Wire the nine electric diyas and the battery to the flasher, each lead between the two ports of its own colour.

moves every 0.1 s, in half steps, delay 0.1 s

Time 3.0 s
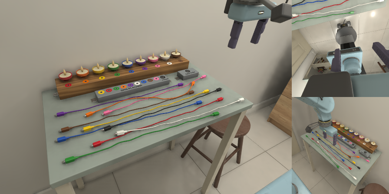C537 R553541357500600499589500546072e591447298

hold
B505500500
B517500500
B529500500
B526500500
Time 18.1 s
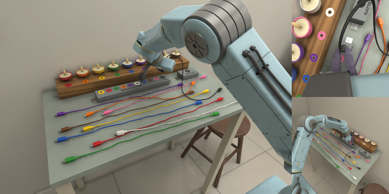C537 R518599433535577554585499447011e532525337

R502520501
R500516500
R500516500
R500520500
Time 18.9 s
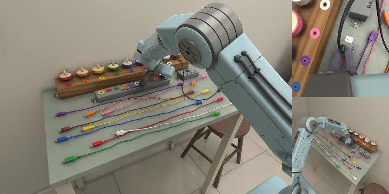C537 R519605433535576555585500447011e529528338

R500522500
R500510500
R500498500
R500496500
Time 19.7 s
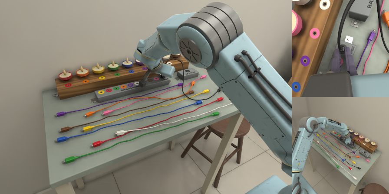C537 R519605433535577554585499447012e530528338

hold
hold
hold
hold
R496494494
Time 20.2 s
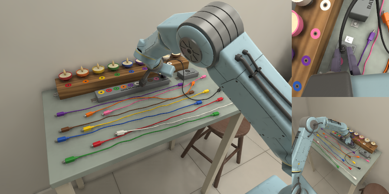C537 R519604433535577554585499447015e530528338

R490484487
R483468478500500500503
R477452470
R477432465493502506500
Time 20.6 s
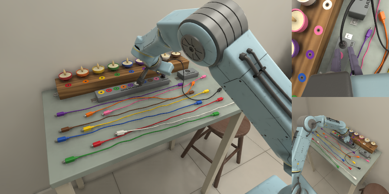C537 R515598428535577554585499447018e530524334

R478412468482506519500
R474408468472510528500
R464414460465510534500
R449436448462510537500
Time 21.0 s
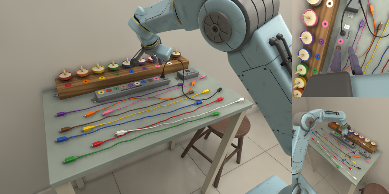C537 R509579420522590537581504441018e540515334

R440454438460510538500
R430476432460510538500
R431492430461512539500
R431508428461512539500
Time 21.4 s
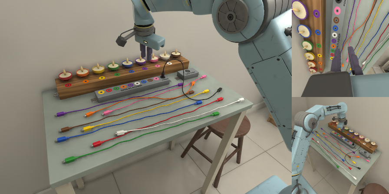C537 R497572408501599512575507434018e544514336

R431518428459512540500
R432530431459510540500
R435542434461510539500
R441554441461512539500
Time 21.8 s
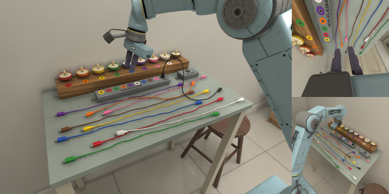C537 R481578391469593481566507425018e547513338

R449566448460512538500
R458576458462512537500
R469580471465510536500
R481572482472508528500
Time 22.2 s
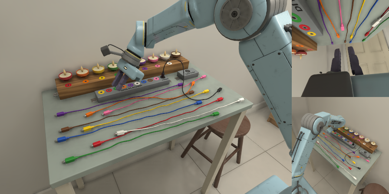C537 R471593381444573462558502419018e548518346

R488558491483506517500
R492542493490502509500
R497532497
R500520500
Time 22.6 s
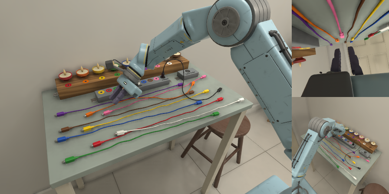C537 R470602380437565457556499417018e548523351

R498510499
hold
R500500500
hold
R495504496
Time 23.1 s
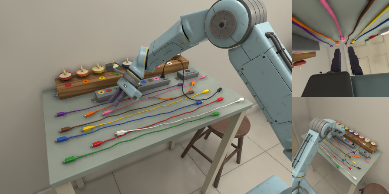C537 R469604380437565457556499417018e547524352

R484512487
R477520482502500501500
R478524485
R485522490
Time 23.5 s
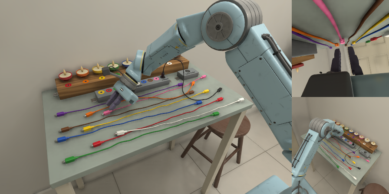C537 R466607377437565457556500417018e545525352

R488518491
R493514495
R496512499
R500508500
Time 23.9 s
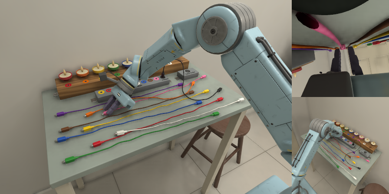C537 R464611376437565457556500417018e543527352

hold
hold
R500500500500500500482
hold
